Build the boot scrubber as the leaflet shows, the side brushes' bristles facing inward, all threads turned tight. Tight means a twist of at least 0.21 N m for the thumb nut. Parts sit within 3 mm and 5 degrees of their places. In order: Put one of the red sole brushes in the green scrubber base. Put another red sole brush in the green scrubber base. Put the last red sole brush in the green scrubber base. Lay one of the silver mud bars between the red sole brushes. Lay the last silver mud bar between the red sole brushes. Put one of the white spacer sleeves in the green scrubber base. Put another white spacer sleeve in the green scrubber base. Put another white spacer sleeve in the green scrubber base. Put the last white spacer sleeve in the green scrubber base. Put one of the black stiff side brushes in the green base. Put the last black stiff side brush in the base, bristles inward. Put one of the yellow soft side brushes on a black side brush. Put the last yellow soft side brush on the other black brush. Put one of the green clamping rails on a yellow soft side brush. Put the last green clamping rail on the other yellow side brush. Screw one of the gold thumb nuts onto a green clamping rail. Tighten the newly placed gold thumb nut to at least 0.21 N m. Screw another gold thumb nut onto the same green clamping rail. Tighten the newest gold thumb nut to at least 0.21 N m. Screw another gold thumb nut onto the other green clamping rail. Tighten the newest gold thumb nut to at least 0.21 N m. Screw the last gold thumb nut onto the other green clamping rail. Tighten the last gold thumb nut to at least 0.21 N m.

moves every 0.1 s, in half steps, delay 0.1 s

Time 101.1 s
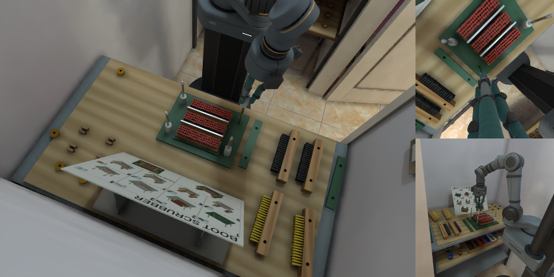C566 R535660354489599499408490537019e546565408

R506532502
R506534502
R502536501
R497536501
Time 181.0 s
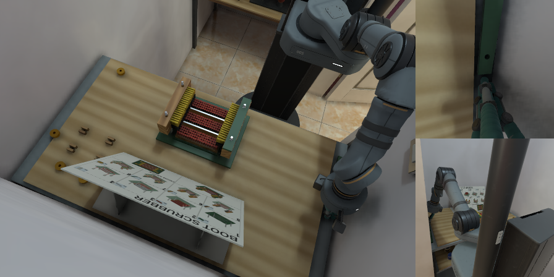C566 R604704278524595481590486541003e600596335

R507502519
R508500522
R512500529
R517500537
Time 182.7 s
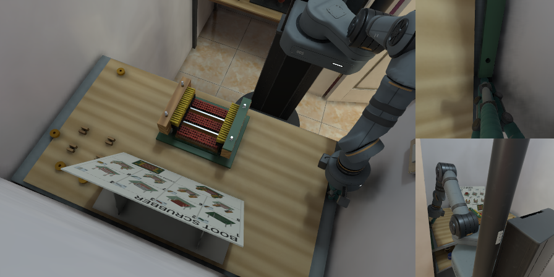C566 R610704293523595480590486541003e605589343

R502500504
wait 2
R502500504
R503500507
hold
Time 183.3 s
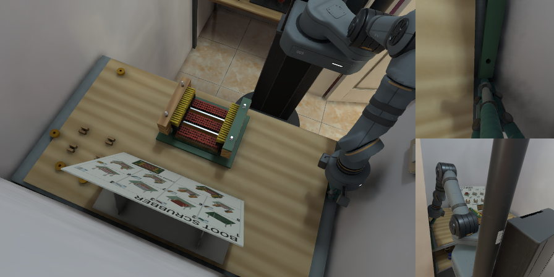C566 R610704293523595480590487541003e605589344

hold
hold
R504498505
R504494505
R504492505500500500500
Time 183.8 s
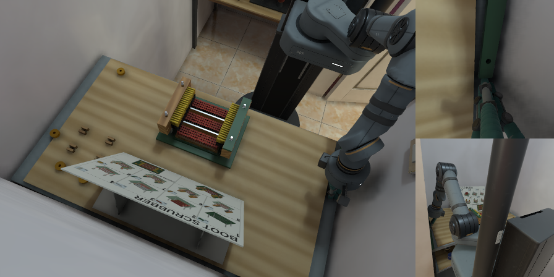C566 R610703293523595480590487541003e605588344

R504490505
R504486505500500500500
R504482505498500499500
R505480508
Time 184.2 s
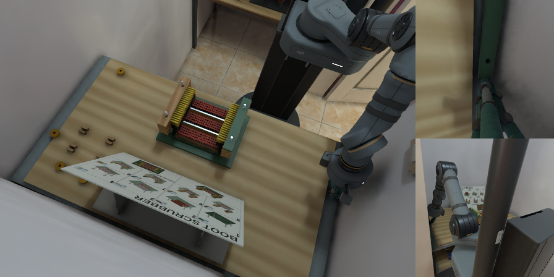C566 R611701293523595478590488541003e606586346

R505480508499500502500
R505482508499500502500
R505482508
R505482508500498500500
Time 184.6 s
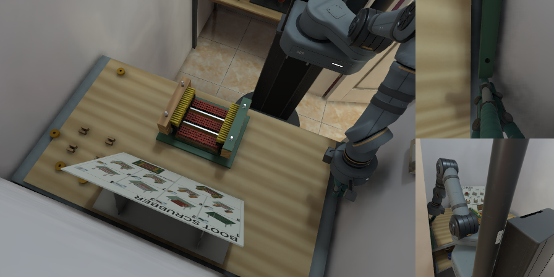C566 R611696294521595476590490541003e607583349

R505486508
R506490506500500500500
R506494506
hold
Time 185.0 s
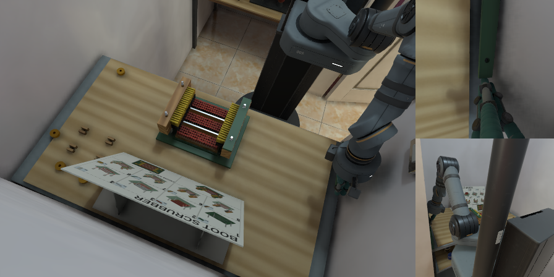C566 R611694294521595476590491542003e608582351

R504500505501500498500
hold
hold
R501500506
R500500507
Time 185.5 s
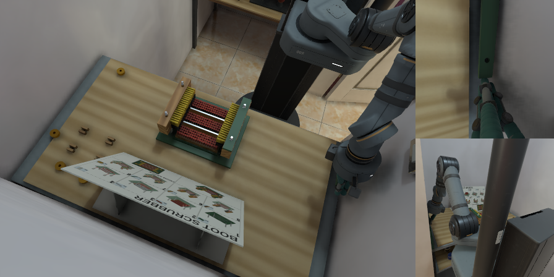C566 R611694294521595475590491542003e608581351

R494500510501502498500
R490500512501504498500
R488500516503504499500
R485500516503504499500
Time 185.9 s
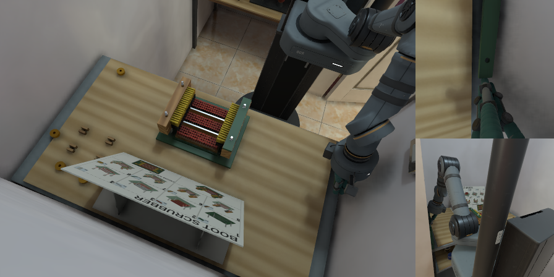C566 R609694295521594475591491540003e606581352

R483502520501506498500
R479502522501508498500
R478500526503508499500
R478500526503508499500
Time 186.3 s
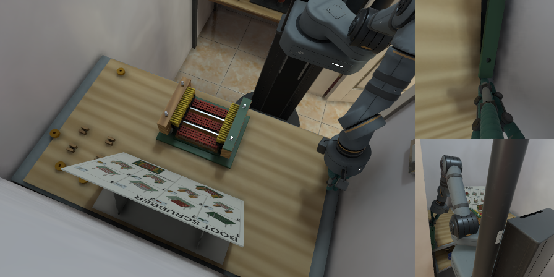C566 R603694299519595474593491535003e604580354

R480502528501508498500
R482502529501506498500
R483502530503506499500
R486502529503506499500
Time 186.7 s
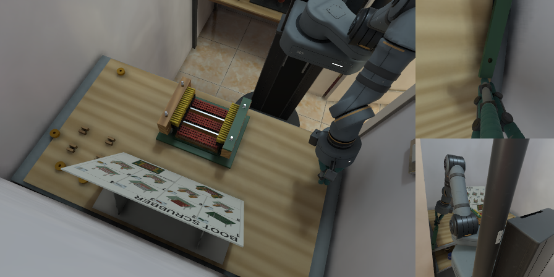C566 R598694303518594472595491530003e602578357

R489502528503506499500
R493502526503506499500
R495502523502504497500
R500502519502504497500
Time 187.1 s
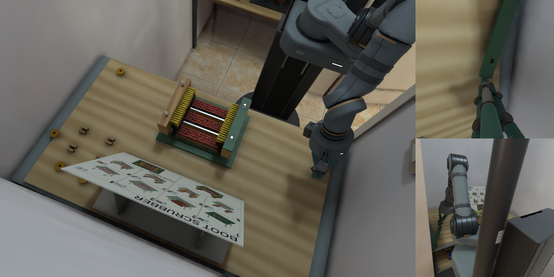C566 R594694308516595471596491525003e600577360

R502502515
R505502510
R507506507
R507512504504500498500
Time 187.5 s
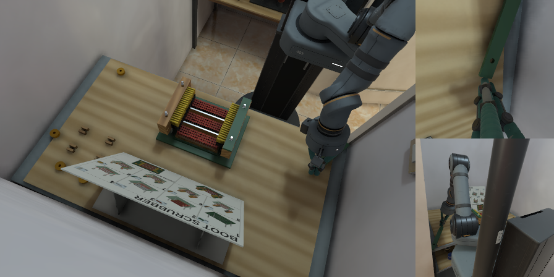C566 R592694310516595471597491523003e600577361

R507516504
R507516504
R507516504503498495500
R509516504
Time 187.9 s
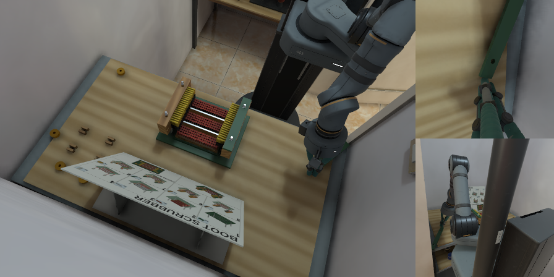C566 R592697310516595472597491523003e598579358

R508514503504500498500
R508510503504500498500
R506506502
R502504501
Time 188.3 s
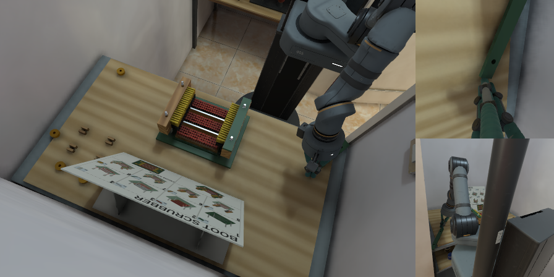C566 R592699309517595474597489523003e597581357

R498502499
R496496495
R496490495
R498484499
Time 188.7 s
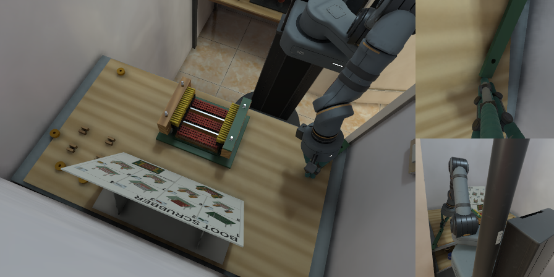C566 R591698309518595474596488523003e596580356

R499478502
R499476502
R500486500
hold
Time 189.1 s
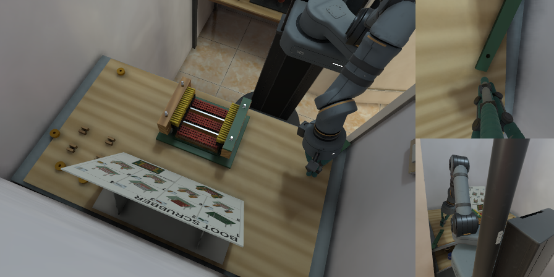C566 R591694309518595474597488523004e597578358

hold
hold
R500486500
R499474502500496500540
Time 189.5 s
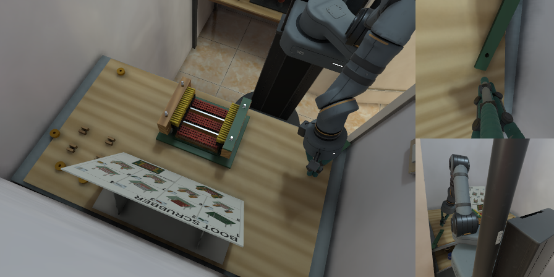C566 R591693309518595474596488523003e597577359

R497476512500486504540
R495488523499476509540
R494496527498468511540e510494518
R495502530499464509540
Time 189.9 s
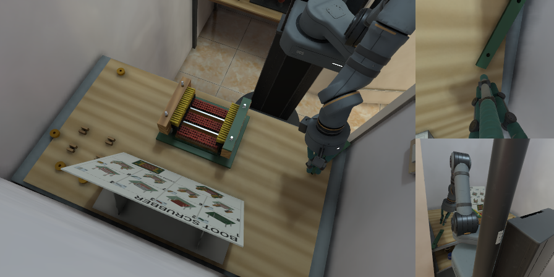C566 R590690313517596476592494539027e599575363

R497504531501464510538
R494506532501464510500
R494506532501464510500
R494504532499466509500
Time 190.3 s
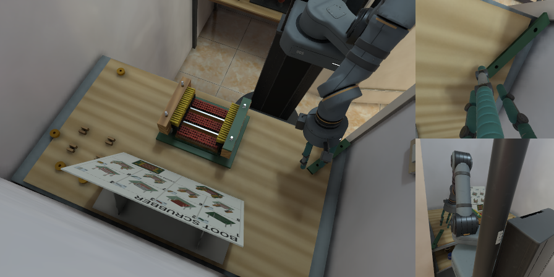C566 R589691319515597480580500560058e599574365

R495504530499464509500
R497504531502464508500
R496504528502464508500
R497506524502464508500
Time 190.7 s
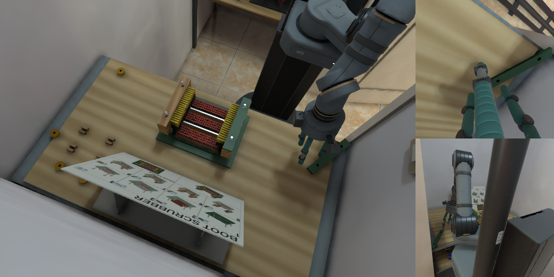C566 R588691326514598484560505580065e599573367

R500506519500464507500
R503504514500464507500
R505504508502464508500
R507504504503464507500
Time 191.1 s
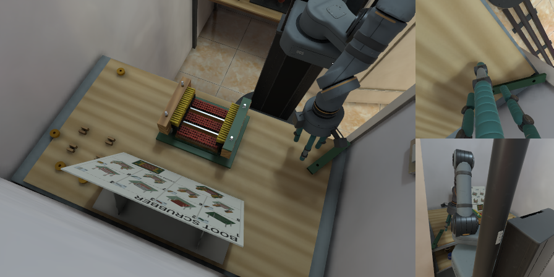C566 R588692330512599488535508593065e600572367

R508506498501464506500
R510506492501464506500
R512504489501464506500
R514504485502464504500
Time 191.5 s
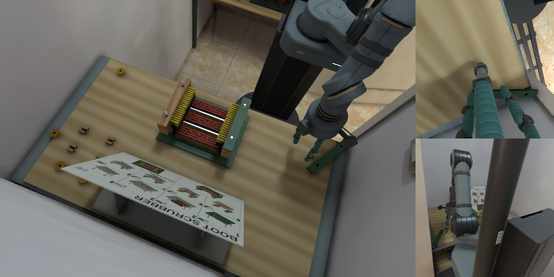C566 R591694328509599492504507600065e602573364

R515504484502464504500
R515504481502464504500
R516504482502464504500
R516504482502464504500
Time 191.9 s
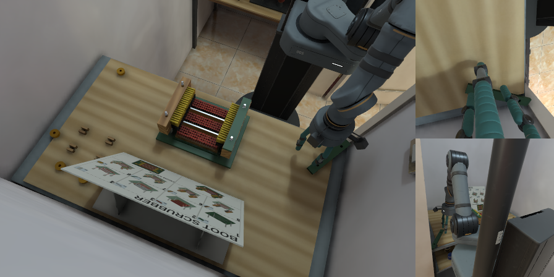C566 R594695325508600497475505597065e604575360

R515504481501464503500
R516506482502464501500
R515504481502466501500
R512504484503470502500
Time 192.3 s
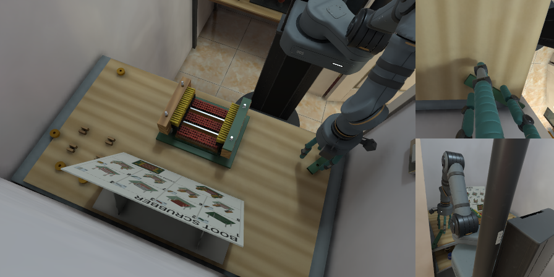C566 R597696321506600500453503588065e606577355

R509502489502478501500
R507500493500486500500
R502500497
R500502500500498500500
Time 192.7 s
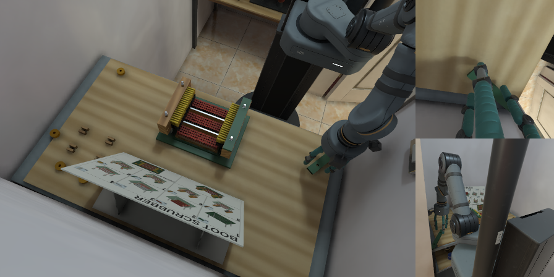C566 R599696319505600502440501580065e607578353

hold
R500500500
R500502500
R497512501500502500500
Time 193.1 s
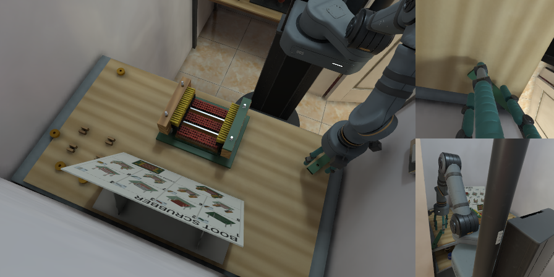C566 R599696319505600502439501580065e607578353

R495524504500504500500
R496528502500504500500
R500524500
R504514498
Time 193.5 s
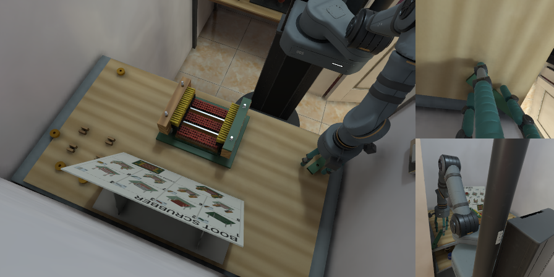C566 R599702319505600502441501581065e605581350

R504504498
R502502497
hold
hold
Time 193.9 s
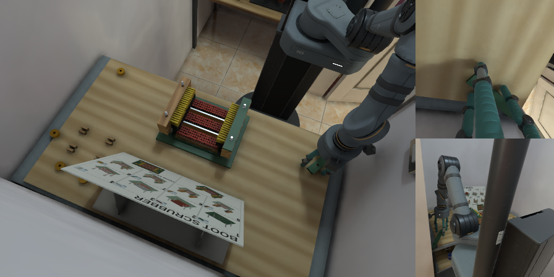C566 R599702319505600502441501581065e606581350

R501500498500500500466
hold
hold
hold
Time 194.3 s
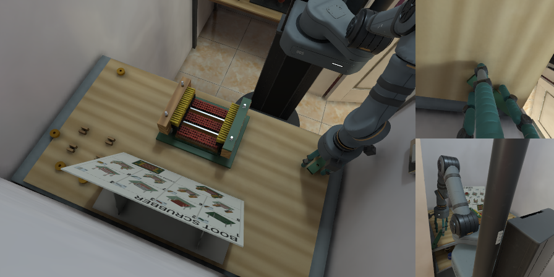C566 R599702319504600502442501581052e606581350

hold
hold
hold
hold
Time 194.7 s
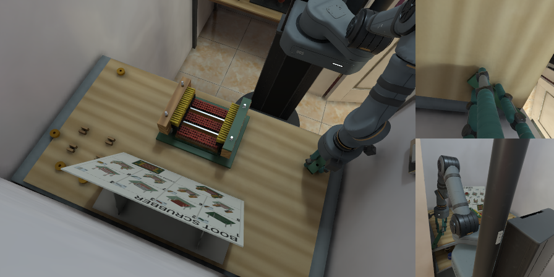C566 R599702319504600502441501581041e606581350

hold
hold
R493490496
R485478493
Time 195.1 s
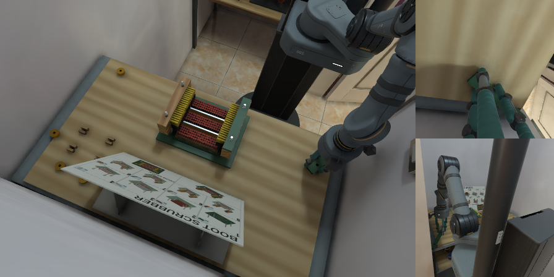C566 R598701318504600502441501581041e606581350

R472462492
R462452492
R467460493
R479474496
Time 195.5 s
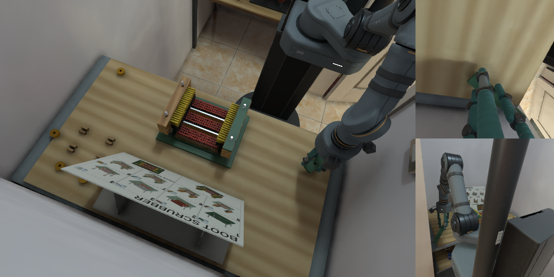C566 R591692317505600502441501581041e603577354

R489486498
hold
R500500500
hold
R500498500
R500486500
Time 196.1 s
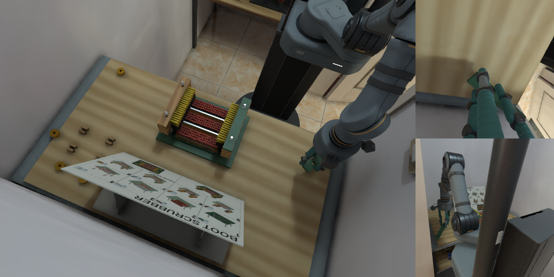C566 R590691316505600502441501581041e602576354

R497470501
R492444502
R483422504500498500500
R461416508501494498500e495478537
